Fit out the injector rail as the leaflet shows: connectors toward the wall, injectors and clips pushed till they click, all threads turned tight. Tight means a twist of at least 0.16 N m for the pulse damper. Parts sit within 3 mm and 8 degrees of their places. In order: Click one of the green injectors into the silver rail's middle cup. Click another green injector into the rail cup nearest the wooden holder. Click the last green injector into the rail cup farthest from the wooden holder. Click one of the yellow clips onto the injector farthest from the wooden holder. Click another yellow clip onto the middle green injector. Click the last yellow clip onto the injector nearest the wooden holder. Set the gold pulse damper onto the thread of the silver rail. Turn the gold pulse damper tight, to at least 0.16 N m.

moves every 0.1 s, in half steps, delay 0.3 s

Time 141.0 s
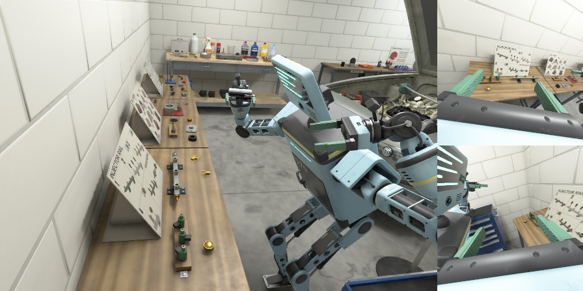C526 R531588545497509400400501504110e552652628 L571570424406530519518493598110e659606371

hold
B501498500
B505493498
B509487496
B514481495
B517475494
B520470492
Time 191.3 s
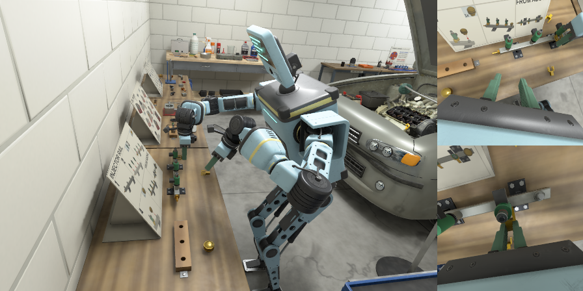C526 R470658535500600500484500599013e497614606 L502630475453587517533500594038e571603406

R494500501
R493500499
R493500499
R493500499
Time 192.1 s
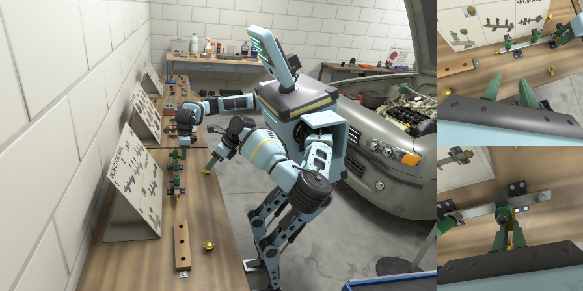C526 R469659534499600500484500599013e497615606 L501630474453587517533500594038e571603406

R493500499
R488500498
R486500497
R486500497
R488500498
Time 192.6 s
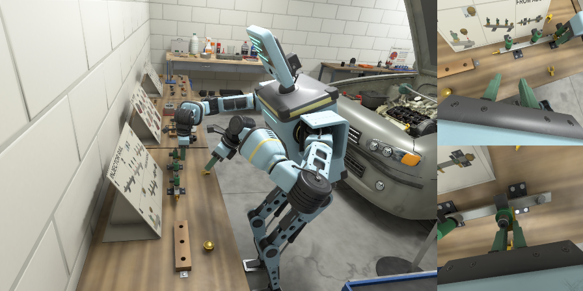C526 R468659534499600500484500599013e497614605 L501630475453587517533500594038e571603406

hold
R488500498
hold
R493502499
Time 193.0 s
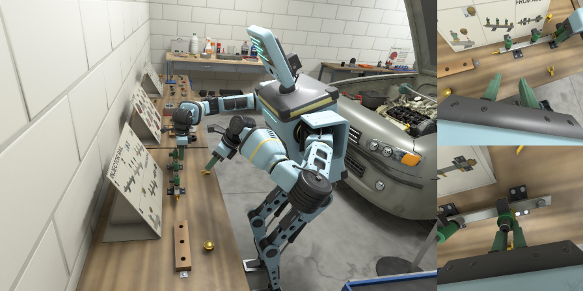C526 R467659534500600500483500599013e497614604 L502630475453587517533500594038e571603406

R496502500
R500500500
R504502500
hold
hold
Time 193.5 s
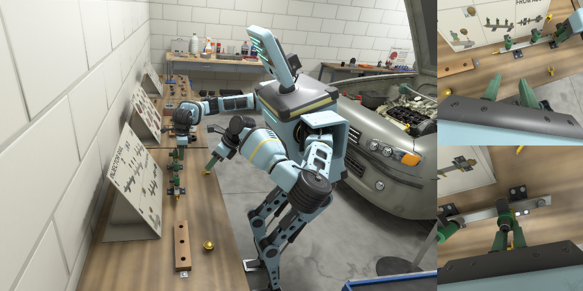C526 R467659534500600500483500599013e497614604 L501630475453587517533500594038e571603406

hold
R504500500500500500517
hold
hold
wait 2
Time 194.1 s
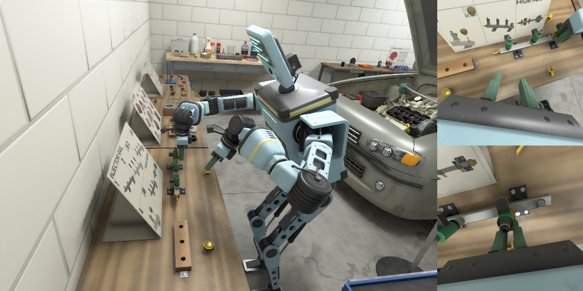C526 R467659534499600500483500599018e497614605 L501630474453587517533500594038e571603406

hold
R516482502500502504500 L503500477500494500500
R536468504499504513507 L508500453500486500500
R559472501499506522500 L513500434501480502500
R575488496498508527500 L514500425499478503500
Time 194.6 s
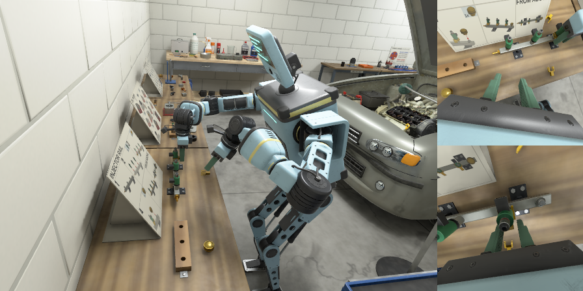C526 R467659534499600500484500599030e497614605 L501630474453587516533500595038e571603406

R581506492498508531500e499498509 L511500430498480501500
R582522489498508531500e497492497 L509500444500484500500
R580530490498508531500e498498481 L504500468
R576534489497508529500e498494470
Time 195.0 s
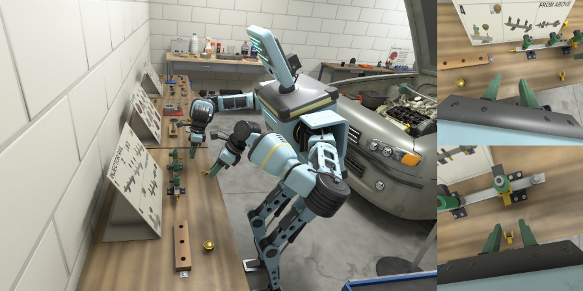C526 R481654534482598499489499599037e497614610 L504630460450586509519500598038e582602402

R555540492497506523500e500498470
R533544495496504517500 L500500500
R516530497498502510500 L500500500
R506510499
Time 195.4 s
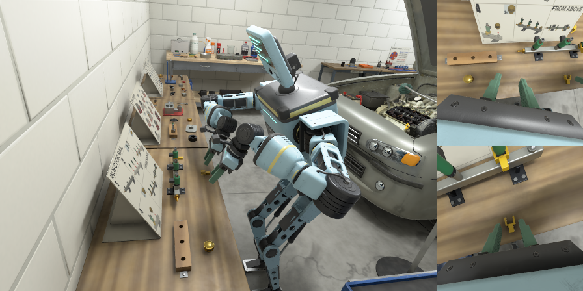C526 R498661532459591498494499600037e496612607 L505630454450586507514500599038e588601401

hold
hold
R498512501
R497526499
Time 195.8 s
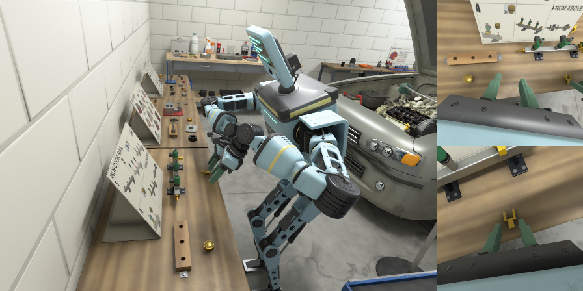C526 R501666531454589498496500600037e497615604 L505630454450586507514500599038e588601401

R499532498502500499500
R500532500
R500528500
R500522500
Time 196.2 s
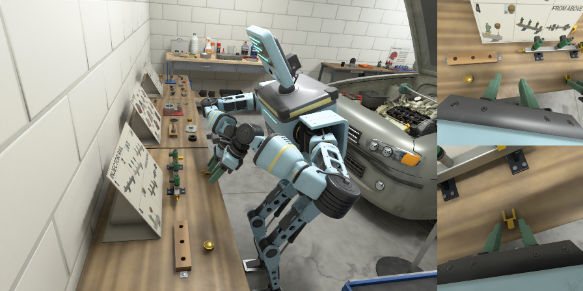C526 R500669531454589498496500600037e497616604 L505630454450586507514500599038e588601401

R500514500
R500508500
hold
hold
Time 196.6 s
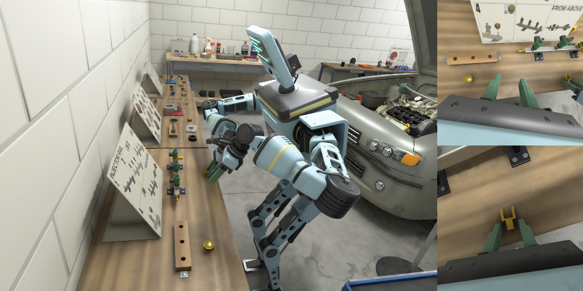C526 R500675531454589499496499600037e498619604 L505630454450586507514500599038e588601401

R500504500500500500463
hold
hold
hold
hold
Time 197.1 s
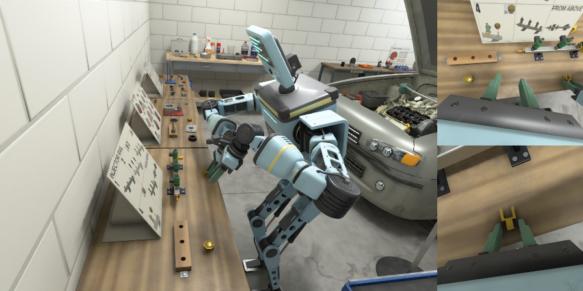C526 R500675531454589498496500600029e498620604 L505630454450586507514500599038e588601401

hold
hold
R498478501
R494452496502498499500
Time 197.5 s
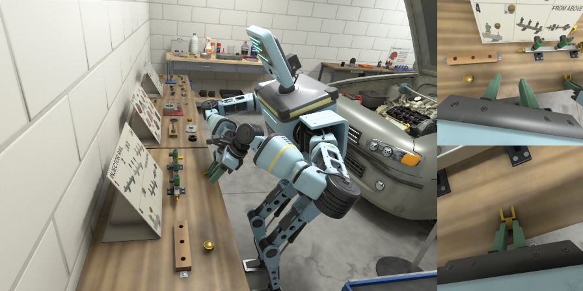C526 R500675531454589498496500600013e498620604 L505630454450586507514500599038e588601401

R481436476500494500500e490456487
R469436457500492500500
R458446442500492500500
R450458434500490500500
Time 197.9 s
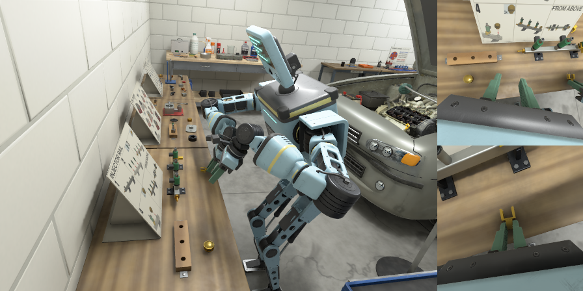C526 R499668530454589498494500600013e497617603 L505630454450586507514500599038e588601401

R443470433500490500500
R438480437498492501500
R439498454498492501500
R447510473
